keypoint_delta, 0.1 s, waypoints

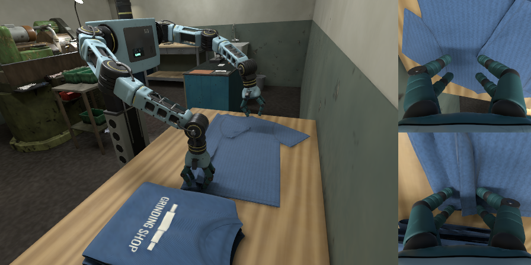R -35 514 588, -4 100 1, 97 5 -22, 37, tips 19 -26 131, 19 27 131, -19 27 131, -19 -27 131. L 247 426 972, 18 98 -8, -90 20 39, 42, tips 19 29 131, 19 -29 131, -19 -29 131, -19 29 131. Base. Camera 536, -3 47 88, 100 6 0

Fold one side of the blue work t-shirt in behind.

R494500501514501497486500504t500508500i500492500m500492500r500508500 L500501499504498499496500502t500500500i500500500m500499500r500501500
